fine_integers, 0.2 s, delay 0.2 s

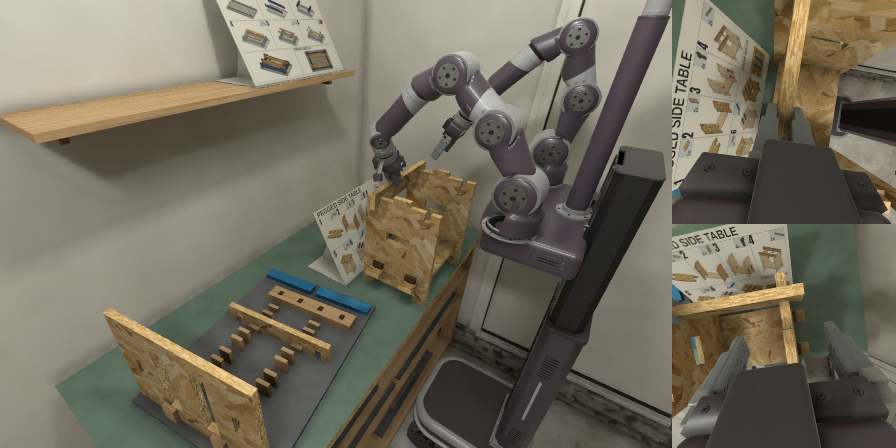R 391 -143 1251, 45 1 -89, 1 -100 0, 94. L 466 52 1183, 0 -53 -85, -100 1 -1, 18. Base. Camera -44 1047 1678, 52 -68 -52, -79 -61 0
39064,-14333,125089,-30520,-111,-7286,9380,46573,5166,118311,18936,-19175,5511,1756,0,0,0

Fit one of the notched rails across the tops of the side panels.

39131,-14329,125054,-30532,-115,-7283,9380,46505,5201,118076,18941,-19174,5543,3,-13,-1,0
